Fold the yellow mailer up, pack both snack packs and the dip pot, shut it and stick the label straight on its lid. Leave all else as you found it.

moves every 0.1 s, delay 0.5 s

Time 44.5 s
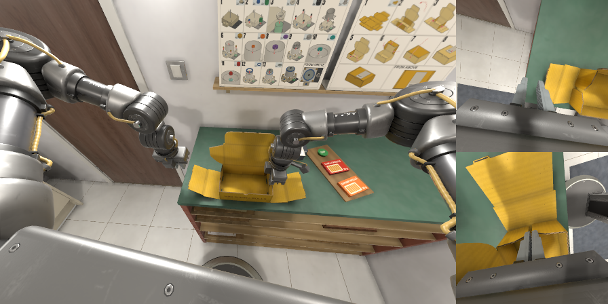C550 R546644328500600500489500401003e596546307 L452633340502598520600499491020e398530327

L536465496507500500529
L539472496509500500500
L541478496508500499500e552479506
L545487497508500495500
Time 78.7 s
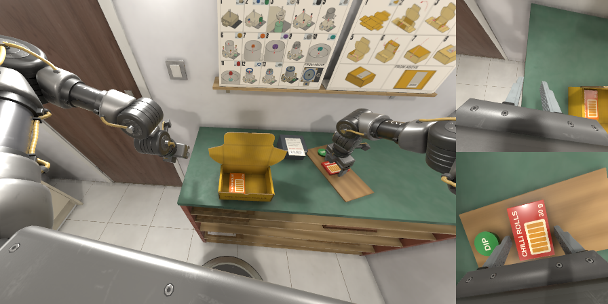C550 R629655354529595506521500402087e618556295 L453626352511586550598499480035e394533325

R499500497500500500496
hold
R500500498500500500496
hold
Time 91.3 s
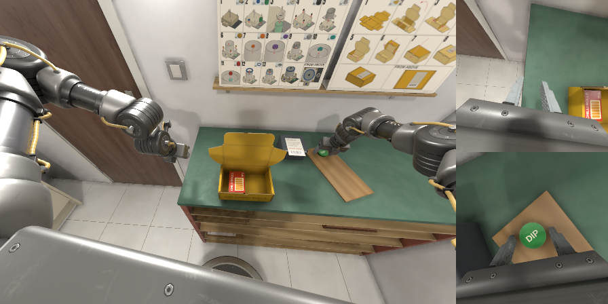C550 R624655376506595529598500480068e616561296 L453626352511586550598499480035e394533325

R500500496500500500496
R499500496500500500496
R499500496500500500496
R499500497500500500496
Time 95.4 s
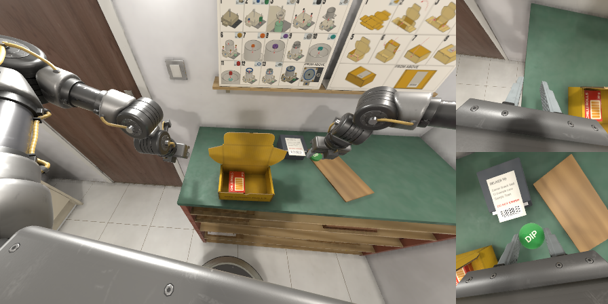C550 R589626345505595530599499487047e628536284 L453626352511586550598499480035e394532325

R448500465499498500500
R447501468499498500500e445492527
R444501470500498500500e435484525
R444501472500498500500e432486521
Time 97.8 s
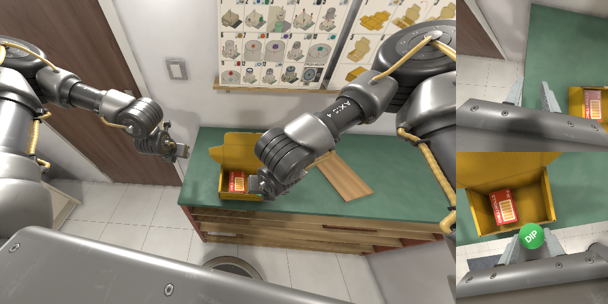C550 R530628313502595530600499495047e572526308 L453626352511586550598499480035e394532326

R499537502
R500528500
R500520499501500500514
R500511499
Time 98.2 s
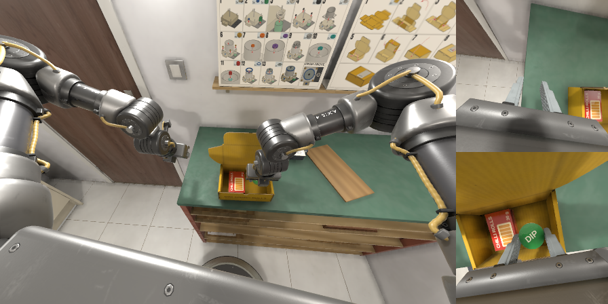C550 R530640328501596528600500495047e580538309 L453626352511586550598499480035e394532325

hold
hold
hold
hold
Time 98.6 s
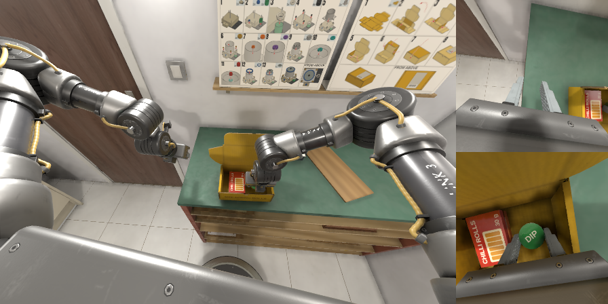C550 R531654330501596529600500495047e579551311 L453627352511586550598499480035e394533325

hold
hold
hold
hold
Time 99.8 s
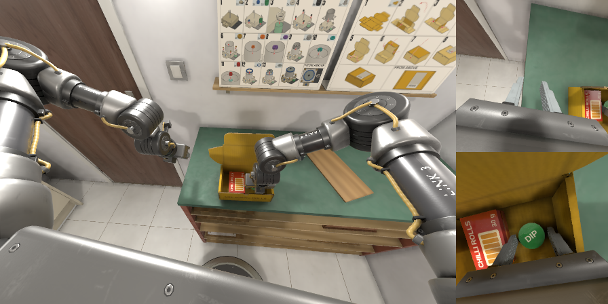C550 R531656330501596530600500495061e579554311 L453627352511586550598499480035e394533325

R502454495 L522474491493528509500
R504447493499499500497e511456493 L521474489493529510500
R508447493498491498500 L521474490492530510500
R512453492497481497495 L521476491492529510500e517480500
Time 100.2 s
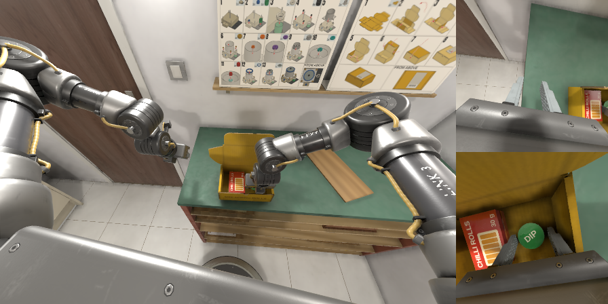C550 R531656330501596529600500495061e579554311 L453627352511586550598500479035e394533325

R517460492496473496500 L522479493492529510500e523482504
R521465491495469495496 L524483494492529510500e528486507
R523467492494467495500 L525487496492529509500e532489508
R522468492494466495496 L525491498493529509500
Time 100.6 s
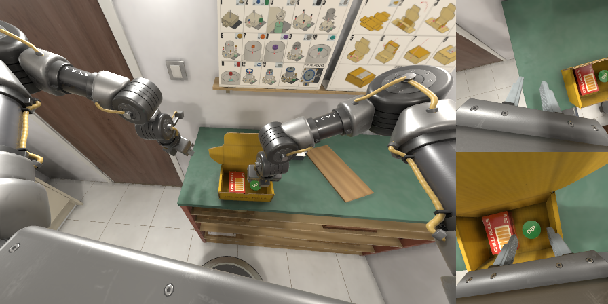C550 R532638329501596529600500496058e581540310 L461616349516592536583508445035e395525324

R521471497494466495500 L525495501493529509500
R519475503495465495496 L527498503493530510500
R517482512495466495500 L529502505492529510500
R515487519494466495496 L528504506493527509500
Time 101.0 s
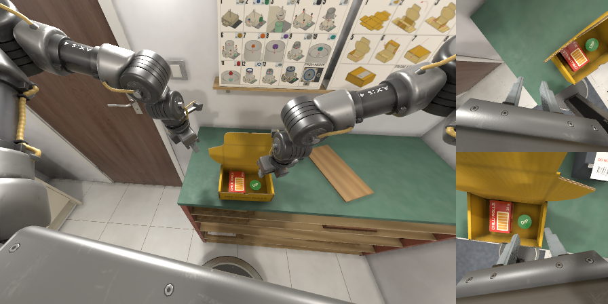C550 R539622326497597524594495533051e591525303 L470608347514597520554510416035e402517324

R513492527494466495500e487496504 L518504504495518506500
R509495534495465495496
R507497538495465495500 L499501498
R505498536496467495500
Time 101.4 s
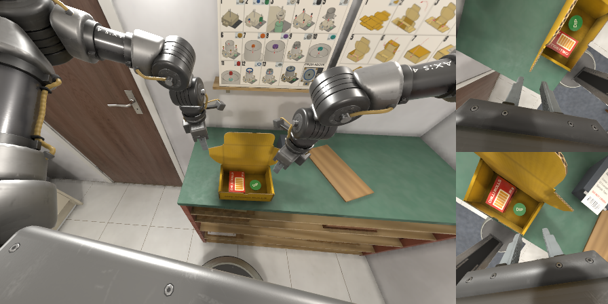C550 R547611326495599514570494572043e602517296 L480606348506600506516505401035e417513327

R504499524497478497500
hold
R502501500
hold
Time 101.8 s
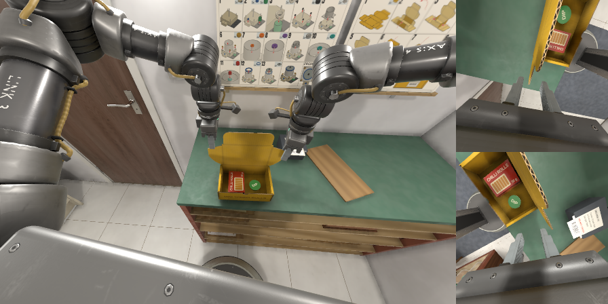C550 R552607337497600504530497595035e599513295 L486607349499600499495499400035e430513328

hold
hold
hold
R499501498 L498501498
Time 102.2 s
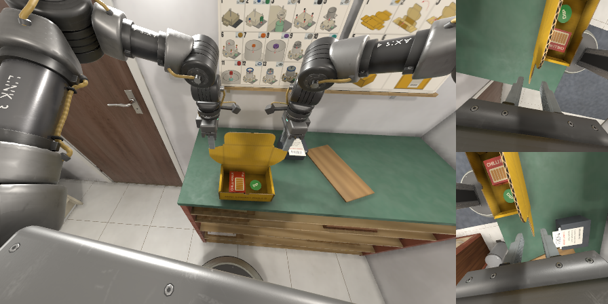C550 R554607346500600499505501600035e591513298 L486607349500600500495500400035e431513328

hold
R499501497 L499500497
hold
hold
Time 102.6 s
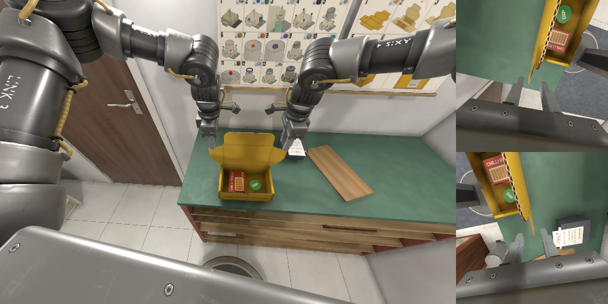C550 R554607346500600500505500600035e591513298 L486607349500600500495500400035e431513328

hold
R500514498 L500514498500501500500
R500527497501500499500 L500528498
R501536496 L500537499500501500500
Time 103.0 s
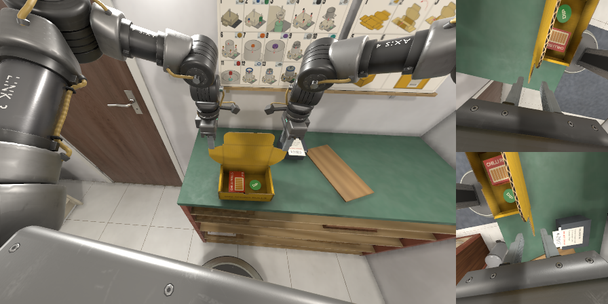C550 R553607346500600500506500600035e591513299 L486607349500600500495500400035e430513328

R501534497501501500465 L500535500501501500465e511523510
R501523497500501500500 L500523499
R500510497 L500510497
hold
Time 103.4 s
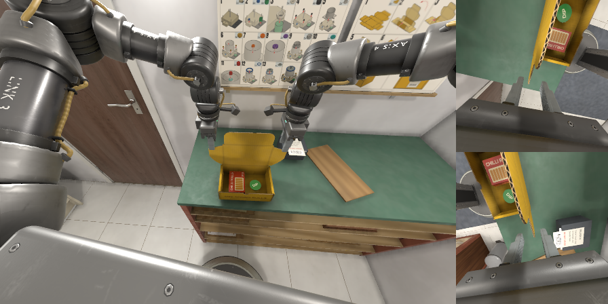C550 R553610346500600500506500600035e591514299 L486610349500600500495500400035e430513329

hold
hold
R499500498500503500500 L500500499500497500500
R499500497500518500500 L501500498500482500500
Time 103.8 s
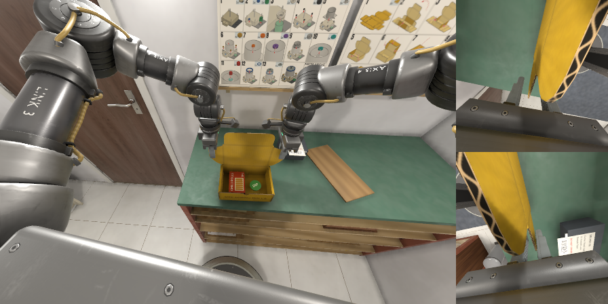C550 R554621345500600500506500600010e592522301 L486621349500600500494500400025e432521331

R498500496500535500500 L503500496500465500500
R495500496500546500500 L505500495500454500500
R492500497500549500500 L507500496500451500500
R490501499500549500500 L509501498500451500500
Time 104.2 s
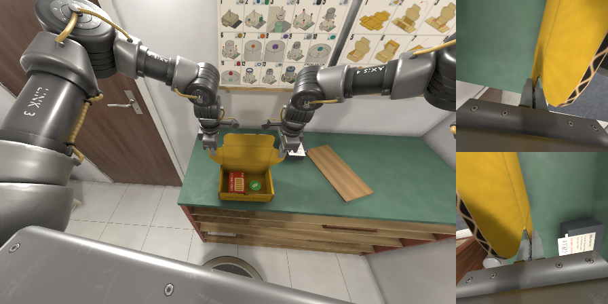C550 R554621345501600500506500600002e591522302 L486621349500600500494500400002e433521332

R488501500500549500500e489513507 L511501500500451500500e513511504
R487501502500549500500 L513501502500451500500
R485500504500549500500 L515500503501451500500
R485500506500549500500e479509508 L516500505500451500500
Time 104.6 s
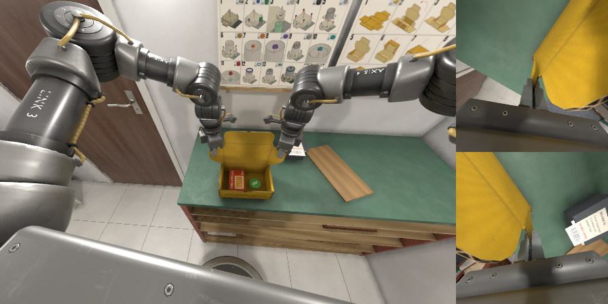C550 R553621345501600500550500587002e593525303 L487621348500600500539500408002e432523333

R485501507501546500500e479506507 L515501506502454500500e520508502
R490504500508530500500e494504503 L510504500508470499500e515499499
R495507491516513500500 L503507491516487499500e507496499
R499510483523503499500 L500510483523497499500e509498499
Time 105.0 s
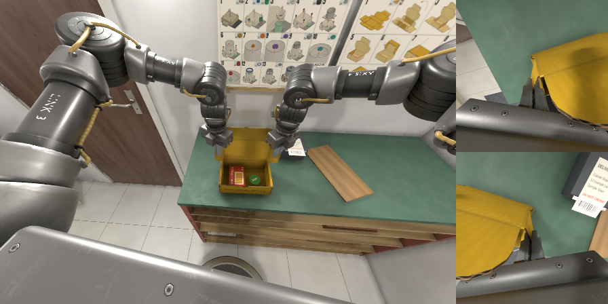C550 R548621346500600500593500538002e591528304 L491621349500600500587500451002e435527334

R500512481526500498500 L499512481526500499500
R501514483526500498500 L498514483527501499500
R500516486525498498500 L498516485526502500500e545506496
R502517488524496496500 L497516488525504502500e559505491
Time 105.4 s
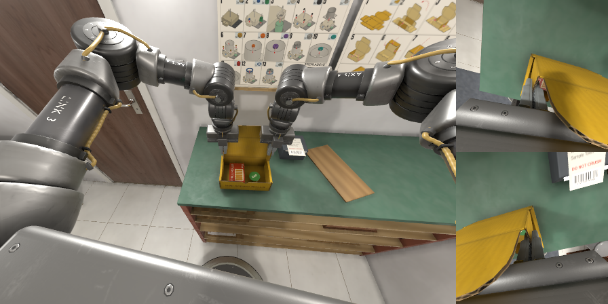C550 R544622347501600506599500488002e587530305 L496622350500600506600500500002e440528334

R503515489522494495514 L497515489523506503500e567506485
R502509491514495496500 L498509492515504502500e545508489
L498504495507501501500
R498501498
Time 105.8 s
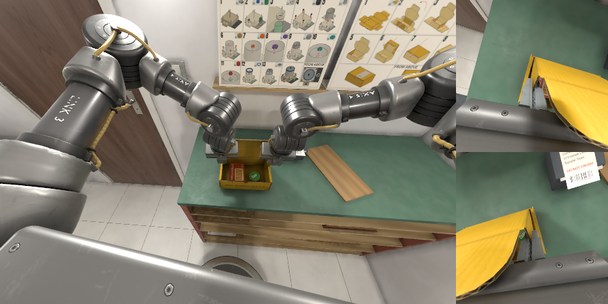C550 R543626342503592540599502488002e593532305 L496626345503592539600498499002e445528334

R498500498
R498491491
R498480482500500499497
R496467472498500500500e486457492
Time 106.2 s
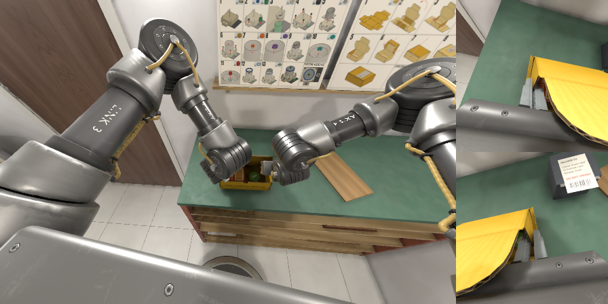C550 R544631339503579561600499495015e587537308 L495631342504579561600501492002e469529328

R495459466494501500494e488444485
R492453463488502501500
R489452466481502501495
R485455484475501501500 L501500498
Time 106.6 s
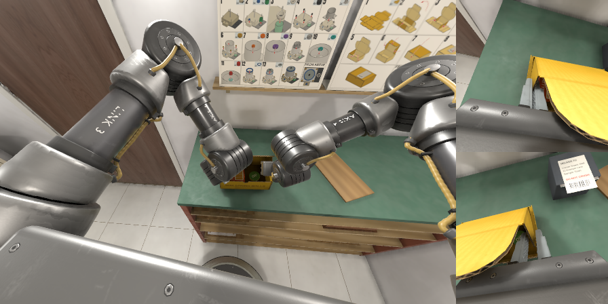C550 R544629337504579561600499495016e586537307 L494631341503579561600502493002e471529327

R478462504470500502500
R472477520467500503500
R471491525469500503500
R479500518479500502500
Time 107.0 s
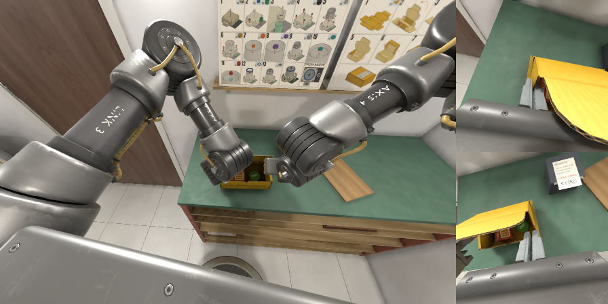C550 R542613325504585553600499494000e581516303 L495631342503579561600502493002e472529328

R490501507491500501500
hold
R502500496
hold
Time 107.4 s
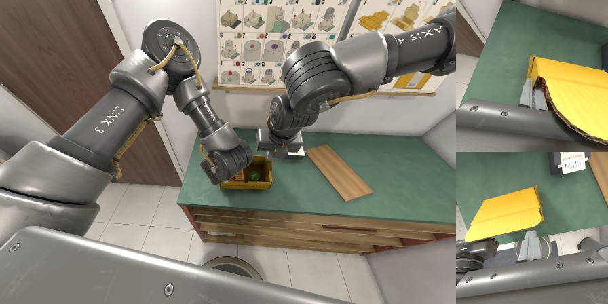C550 R533600328502599516600499494000e586506297 L494631342503579561600502493002e470529328

hold
hold
R499501499
hold
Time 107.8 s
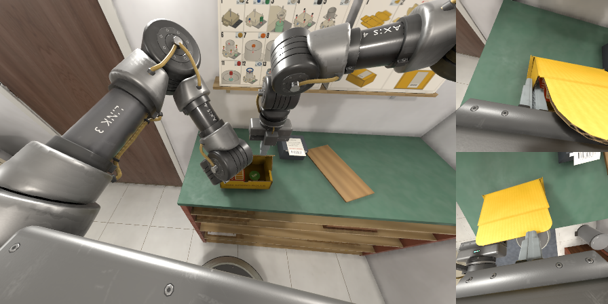C550 R530600331501600503600499494000e581510299 L495631342503579561600502493002e471529328

hold
R500504499500499500500
R499508500
R499509498500499501500
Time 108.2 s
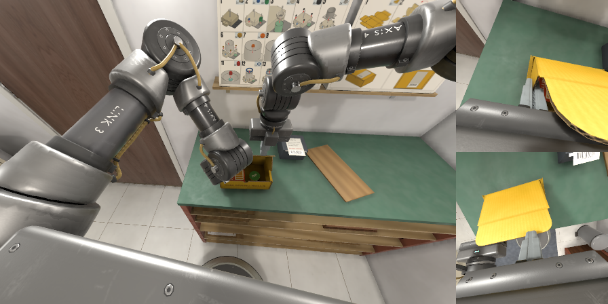C550 R530600331501600503600499494000e581510299 L495631342503579561600502493002e471529327

R499507497e499505503 L500501498500500500514
R500504496
hold
L500500497
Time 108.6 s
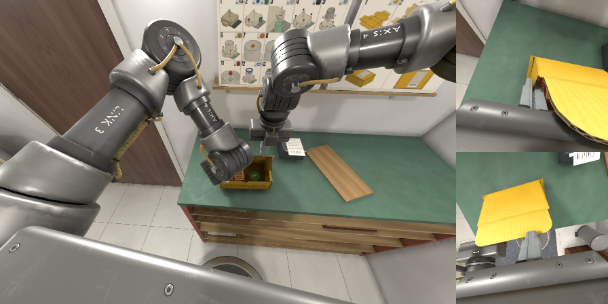C550 R530601332501600503600500495000e581510300 L495631342503579561600502493002e471529328

L499498495
L499484485e508477489
L495471476499498500500e509461482
L478470484495498500500e470463497
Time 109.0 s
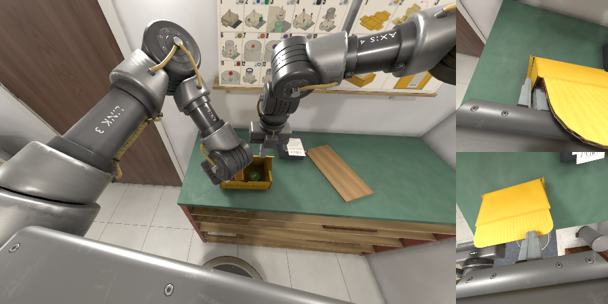C550 R530603331500600503600500495000e581511300 L495631342503579561600502493013e471529328

L460482500489498500507e415483521
R498504496 L454496522482498500500e376501531
R495508494500500499500 L462506537477498500517e377515523
R496512490501500499500 L479512546475499500500e410523513
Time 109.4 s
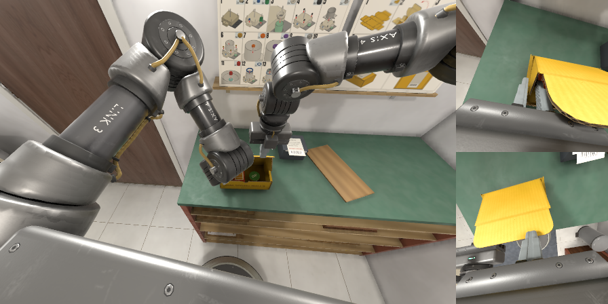C550 R530603331500600503600500495000e582511299 L494627339503579561600502493016e473526325

R500513487502500500500 L496515547475501500534e454527509
R503514484 L513519544476501500500e496532511
R503515484 L525523540479501500540e528533512
R501516486501500500500 L537526531485501500527
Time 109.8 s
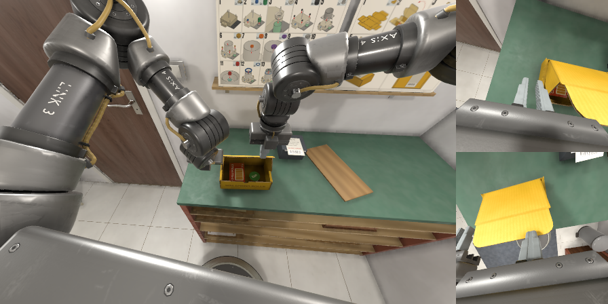C550 R530604330500600503600500495000e581511300 L481621342501588547600502496016e451515329

R499516488502500500500 L545528522491500500531
R499515489 L551528512494500500500
R499514489 L554527507495500501500
R500511491 L555526501e570543491
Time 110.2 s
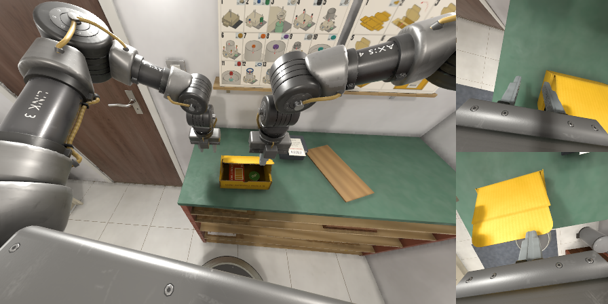C550 R530608326500600505600500495000e582513301 L481628360500599516600501496052e428524333

R500509494 L553526496e565544485
R500505496 L544533490e554546484
L532539486e544546485
R499501498 L517534486e527539489
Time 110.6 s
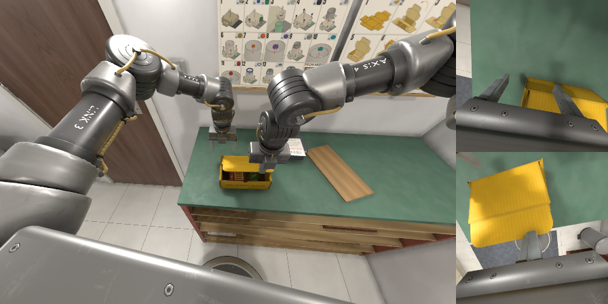C550 R530614321500600507600500495000e583516302 L498638368500600501600500495090e448536335

L506522488e514524493
L499509492
L498503494500500500500
hold
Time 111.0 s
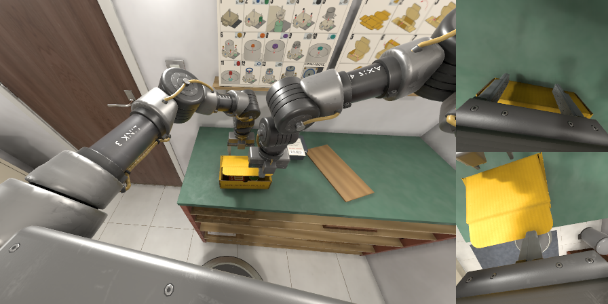C550 R530616320500600507600500495000e582518303 L517649368499600499600501495090e469550332

hold
hold
hold
hold
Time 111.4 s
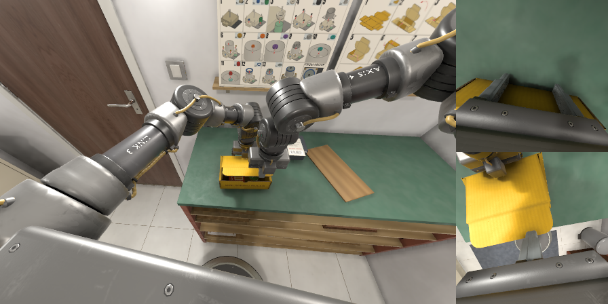C550 R530617320500600507600500495000e582518303 L520657364499600500600501495090e474559329

L498500498
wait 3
R500504497508499500500 L499501496500499500500
R499507496516498499500 L499501494500498500500
R499509496521498499500
R499509497522499499500 L498500495
R500510498522500499500
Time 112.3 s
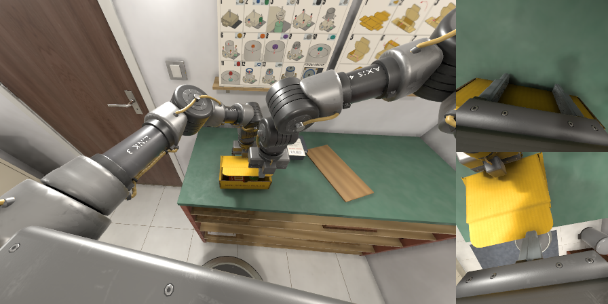C550 R530617320500600507600500495000e582518303 L520657364499600500600501495090e474559330

R500512499522501499500
R500514500520501500500
R499516502517500500500
R499517505511500499500e477521506
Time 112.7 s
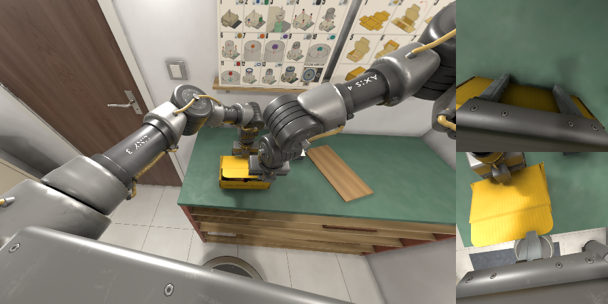C550 R529619319501596527600500497000e579518304 L520657364500600500600500497090e474559330

R499517508507500499500
R500517512503500500500
R500516512500500500500
R501514511498501500500
